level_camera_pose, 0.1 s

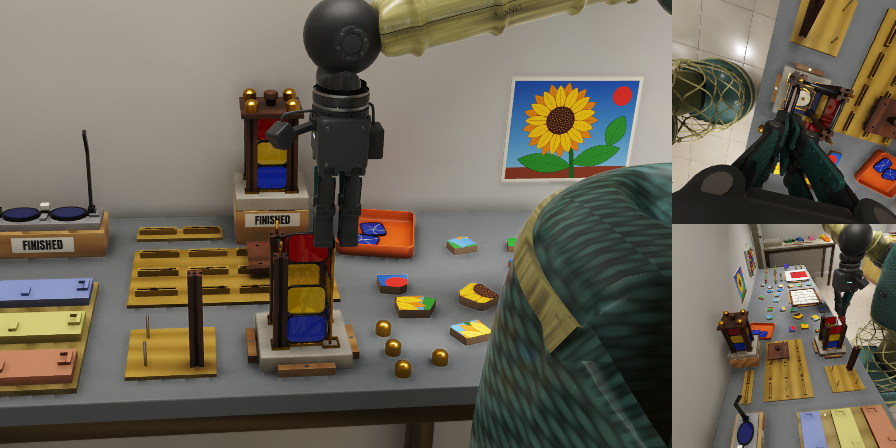R 15 449 1018, 0 100 0, -13 0 99, 3. Base. Camera 1426, 1 40 92, 100 -3 0
R504612505500600500487500599003 B500500500

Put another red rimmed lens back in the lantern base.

R504616505500600499487500599000
